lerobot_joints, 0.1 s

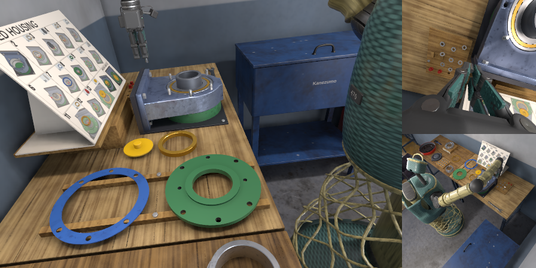R joints 137 34 32 88 -50 -69 16, 824 -319 1039, 2 -1 -100, -19 98 -1, 8. Torso joints 563. Base. Camera 481 559 1266, 14 -82 -55, -99 -11 -9
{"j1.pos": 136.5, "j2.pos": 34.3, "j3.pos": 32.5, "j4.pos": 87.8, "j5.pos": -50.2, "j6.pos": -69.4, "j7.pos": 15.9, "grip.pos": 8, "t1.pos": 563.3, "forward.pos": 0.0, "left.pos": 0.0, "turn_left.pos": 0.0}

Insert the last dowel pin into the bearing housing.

{"j1.pos": 141.0, "j2.pos": 37.0, "j3.pos": 30.3, "j4.pos": 96.8, "j5.pos": -51.6, "j6.pos": -67.4, "j7.pos": 19.8, "grip.pos": 0, "t1.pos": 562.9, "forward.pos": 0.0, "left.pos": 0.0, "turn_left.pos": 0.0}
